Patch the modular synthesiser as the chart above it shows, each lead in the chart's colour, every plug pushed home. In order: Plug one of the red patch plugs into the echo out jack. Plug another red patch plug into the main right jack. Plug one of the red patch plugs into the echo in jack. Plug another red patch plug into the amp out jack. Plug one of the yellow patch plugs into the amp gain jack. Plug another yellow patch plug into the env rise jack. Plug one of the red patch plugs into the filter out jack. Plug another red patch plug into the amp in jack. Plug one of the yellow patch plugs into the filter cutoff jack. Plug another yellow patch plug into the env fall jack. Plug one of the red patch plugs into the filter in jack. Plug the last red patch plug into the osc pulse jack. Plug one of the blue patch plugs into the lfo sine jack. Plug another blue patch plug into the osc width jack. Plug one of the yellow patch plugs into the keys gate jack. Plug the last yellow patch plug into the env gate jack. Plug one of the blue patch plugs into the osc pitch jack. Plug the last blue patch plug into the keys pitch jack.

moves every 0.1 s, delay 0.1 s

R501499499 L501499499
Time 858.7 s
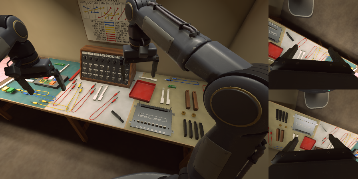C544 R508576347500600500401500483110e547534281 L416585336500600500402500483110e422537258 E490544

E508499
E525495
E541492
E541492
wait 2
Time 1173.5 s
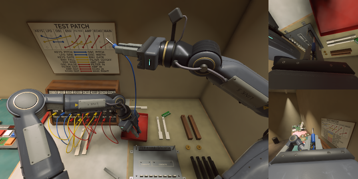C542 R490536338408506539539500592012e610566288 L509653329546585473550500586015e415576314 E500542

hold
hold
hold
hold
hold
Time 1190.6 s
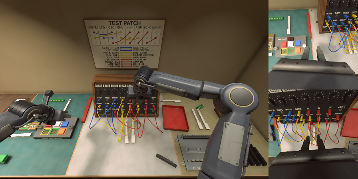C542 R508628362488596524599509511024e583569314 L413633345509585552599500483024e384567241 E500542

R546491479516498496500
R545491479516500498500e533476445
R546491479514500499500e529479440
R544493481510500499500e523482440
R542494482505499500500e517486442
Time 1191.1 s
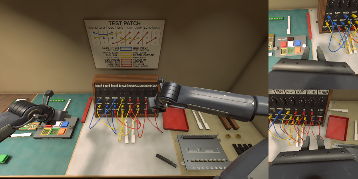C542 R532624351492587548599501515024e601556287 L413633345509585552599500483024e384567241 E500542

R538494484502498500500e515493449
R534495487502498500500e514499458
R523497491
R512498496
hold
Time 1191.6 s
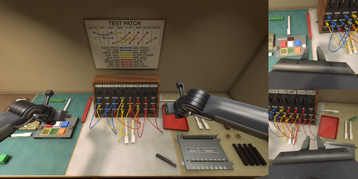C542 R548621345490585552598500518024e609553263 L413633345509585553599500483024e384567242 E500542

hold
hold
B500493500
B499480500
B499464500
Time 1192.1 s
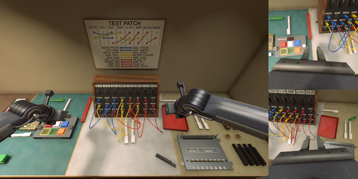C542 R548621345491585552598500518024e610553263 L414634345509585552599500483024e385567242 E500542

B499454499
B499453499
B499460500
B499475500
hold
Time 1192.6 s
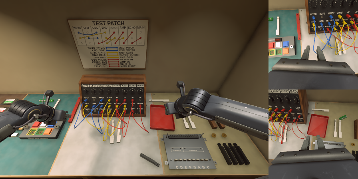C542 R547621345490585552598501518024e606553263 L413633345508585553599501483024e382567242 E500542

hold
hold
hold
hold
hold
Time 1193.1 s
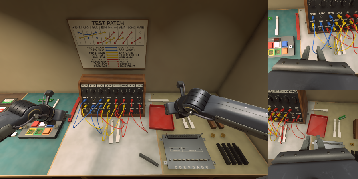C542 R548621345491585552598500518024e609553263 L413633345509585553599500483024e384567242 E500542

hold
hold
R509506508500506500500
R518513518499512500500
R524517524498516500500
R528520528498518500500e500509528
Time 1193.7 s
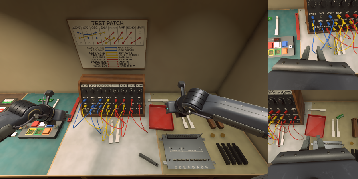C542 R551624349495585552600500510024e608552265 L413633345509585553599500483024e384567242 E500542

R529521529498519500500e504514531
R530522529499520500503e504517533
R530521529499520500500
R530521529498520500504
R529521529498520500500
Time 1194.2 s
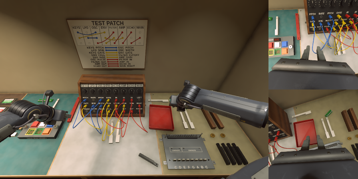C542 R566635364512587547597500475024e609560281 L413633345509585553599500483024e384567242 E500542

R530521529499520500507
R529521529499519501500
R529521529499519501504
R529521529499519501500
R530521529499520501504e496529529
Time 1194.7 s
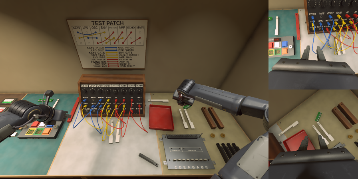C542 R581647380526589538582500443035e608571296 L413633345509585553599500483024e384567241 E500542

R530522530499520501500
R529525529499519501500
R528531527500516501500
R526536523500513501500
R520536516500508501500
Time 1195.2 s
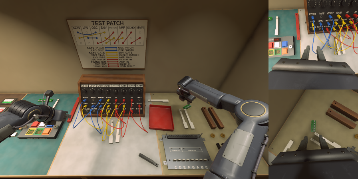C542 R597661396535590525558500419039e604586311 L413633345509585553599500483024e384567241 E500542

R514531510500504500503
R507519504
R502506501
hold
hold
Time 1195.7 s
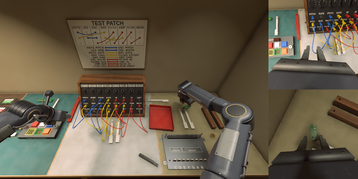C542 R603673401536591521552499414042e602596316 L413633345509585553599500483024e384567241 E500542

hold
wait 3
R499499499
hold
hold
hold
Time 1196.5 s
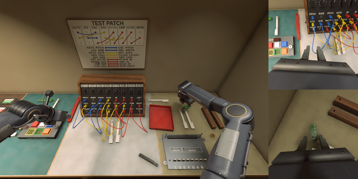C542 R603673401536591521552499415042e602596316 L413633345509585553599500483024e384567241 E500542

R507508501501501500500
R512516504
R513519505
R510516505
R508514503
R505512502
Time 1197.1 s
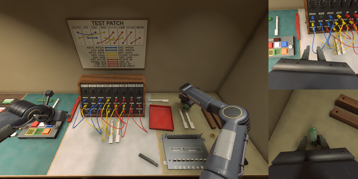C542 R607680403537591522551500414042e602602318 L413633345509585552599500483024e384567241 E500542

R503507500
R501502499
hold
R500499499500500501460
R500499499500500501460
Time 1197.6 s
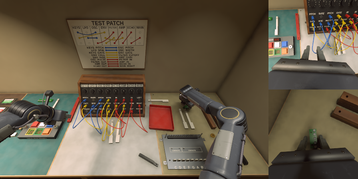C542 R609684404536591522551500414042e602604318 L413633345509585553599500483024e384567241 E500542

R500499499500500500460
hold
R500499499500500500469
hold
hold
hold
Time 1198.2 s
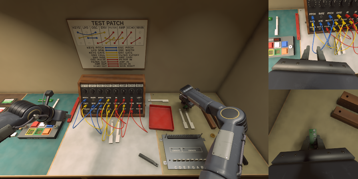C542 R609684404536591522551500414024e602604318 L413633345509585553599500483024e384567241 E500542

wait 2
R500499500501502500500
R500499501501504500500
R500499501500505500500
R499498500500505500500
R499498500500505500500
R500498500500505500500
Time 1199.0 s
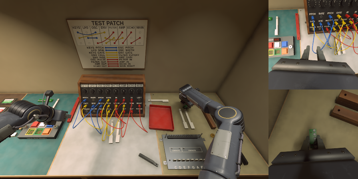C542 R608684404537591520545501411024e600605319 L413633345509585552599500483024e384567241 E500542

R501499500500505500500
R500498501500504500500
R500498501500504500500
R500498500500505500500
R500499500500505500500
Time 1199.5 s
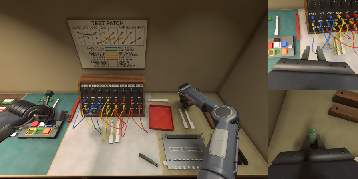C542 R608683405539591516538501407024e598606321 L413633345509585553599500483024e384567241 E500542

R500499500500505500500
R500499500500505500500
R500499500500505500500
R499499500500505500500
R500499500500505500500
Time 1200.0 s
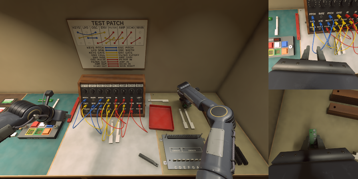C542 R608683405540591513529500404024e595608323 L413633345509585553599500483024e384567241 E500542

R500499500500504500500
R500500500500504500500
R500500500500505500500
R500500500500505500500
R500500500501504500500
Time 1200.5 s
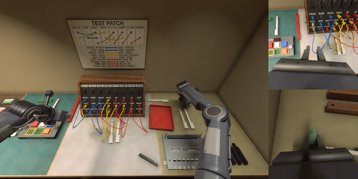C542 R608683406541591509521500402024e592610325 L413633345509585553599500483024e384567241 E500542

R500499500501504500500
R500499500500505500500
R500500500500505500500
R500500499500505500500
R500499499500505500500
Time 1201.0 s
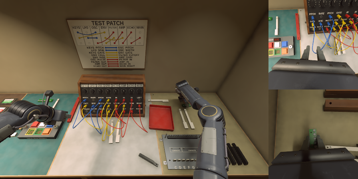C542 R608683406541591506512501401024e588612327 L413633345509585553599500483024e384567241 E500542

R500499500500505500500
R500500500500505500500
R500500499500505500500
R500500499500504500517
hold
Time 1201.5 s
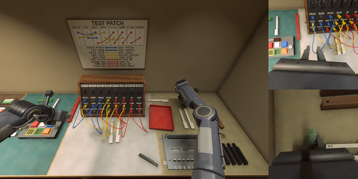C542 R608684407542591502503500400024e584614329 L413633345509585552599500483024e384567241 E500542

hold
hold
hold
hold
R499497499
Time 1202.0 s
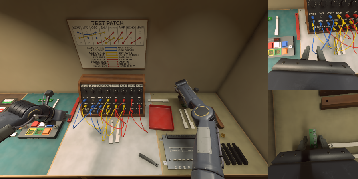C542 R608684407542591501502500400041e583615329 L413633345509585553599500483024e384567241 E500542

R494486499
R488472498
R483461495500497499500
R481457490500493498500
R482458485501488498500
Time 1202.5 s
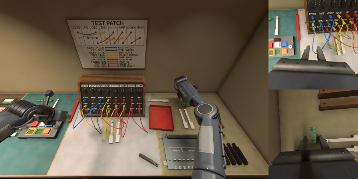C542 R604674406542591502503500400041e585608328 L413633345509585552599500483024e384567241 E500542

R485463480501485498500
R486467478500484498500
R485467477500483497500
R486468478500483497500
R487468479501483498500e514472475
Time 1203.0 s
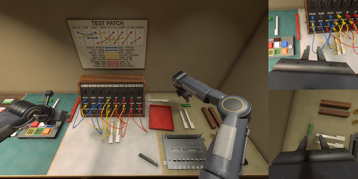C542 R595655397545588514529501404041e596586317 L413633345509585552599500483024e384567241 E500542

R489473482501485498500e512478478
R492479486500489498500
R495488492500494499500
hold
hold
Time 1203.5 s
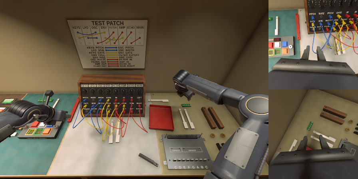C542 R590643389543586526550500414041e601575307 L413633345509585552599500483024e384567241 E500542

hold
hold
hold
hold
hold
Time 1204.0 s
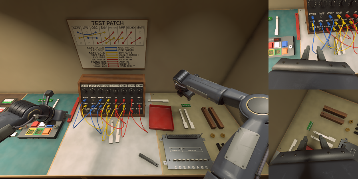C542 R590643389543586526550500414041e601575307 L413633345509585553599500483024e384567241 E500542

hold
hold
hold
hold
hold
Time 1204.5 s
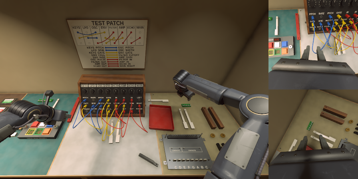C542 R590643389543586526550500414041e601575307 L413633345509585553599500483024e384567241 E500542

done
